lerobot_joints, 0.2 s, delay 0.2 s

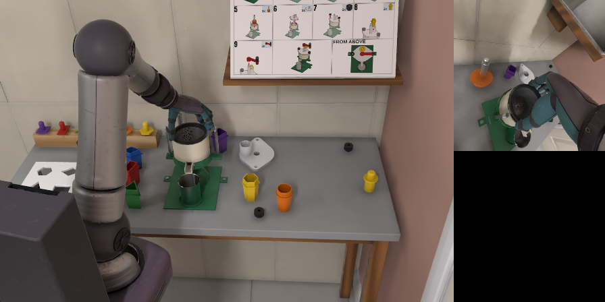R joints 11 20 24 109 120 -41 -88, 545 6 183, 1 1 -100, 78 -62 0, 92, tips 14 -8 123, 21 98 127, 4 99 125, -12 95 122, -27 96 106. Torso joints 639. Base. Camera -479 -457 952, 75 26 -61, 29 -96 -5
{"j1.pos": 11.2, "j2.pos": 20.2, "j3.pos": 24.2, "j4.pos": 109.3, "j5.pos": 120.2, "j6.pos": -40.9, "j7.pos": -88.1, "grip.pos": 96, "thumb_x.pos": 14.4, "thumb_y.pos": -8.3, "thumb_z.pos": 123.2, "index_x.pos": 21.0, "index_y.pos": 98.0, "index_z.pos": 126.6, "middle_x.pos": 4.1, "middle_y.pos": 99.2, "middle_z.pos": 125.2, "ring_x.pos": -12.3, "ring_y.pos": 95.2, "ring_z.pos": 122.0, "little_x.pos": -27.4, "little_y.pos": 96.3, "little_z.pos": 106.3, "t1.pos": 639.2, "forward.pos": 0.0, "left.pos": 0.0, "turn_left.pos": 0.0}

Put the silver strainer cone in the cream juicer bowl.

{"j1.pos": 12.7, "j2.pos": 17.5, "j3.pos": 25.9, "j4.pos": 107.7, "j5.pos": 125.0, "j6.pos": -43.4, "j7.pos": -93.3, "grip.pos": 100, "thumb_x.pos": 15.4, "thumb_y.pos": -18.3, "thumb_z.pos": 120.4, "index_x.pos": 21.0, "index_y.pos": 113.6, "index_z.pos": 119.6, "middle_x.pos": 4.1, "middle_y.pos": 110.2, "middle_z.pos": 123.2, "ring_x.pos": -12.3, "ring_y.pos": 110.8, "ring_z.pos": 120.1, "little_x.pos": -28.5, "little_y.pos": 107.7, "little_z.pos": 99.5, "t1.pos": 639.2, "forward.pos": 0.0, "left.pos": 0.0, "turn_left.pos": 0.0}
